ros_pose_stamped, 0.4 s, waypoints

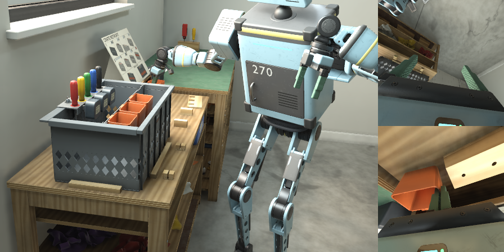R -63 -831 73, 8 -30 -95, 95 31 -1, 2. L 368 249 365, 16 -13 -98, 63 78 0, 110. Base. Camera 1611 726 703, -74 -57 -36, -62 78 5
right_pose: {position: {x: -0.0630, y: -0.8314, z: 0.0731}, orientation: {x: 0.579, y: 0.800, z: -0.098, w: 0.123}}
right_gripper: {position: 0.0024}
left_pose: {position: {x: 0.3677, y: 0.2490, z: 0.3646}, orientation: {x: 0.330, y: 0.938, z: -0.034, w: 0.098}}
left_gripper: {position: 0.1100}
base: {forward: 0.0000, left: 0.0000, turn_left: 0.000}

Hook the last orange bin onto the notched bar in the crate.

right_pose: {position: {x: -0.0595, y: -0.8001, z: 0.1438}, orientation: {x: 0.580, y: 0.800, z: -0.098, w: 0.121}}
right_gripper: {position: 0.0002}
left_pose: {position: {x: 0.3677, y: 0.2488, z: 0.3647}, orientation: {x: 0.330, y: 0.938, z: -0.034, w: 0.098}}
base: {forward: 0.0003, left: 0.0000, turn_left: 0.000}
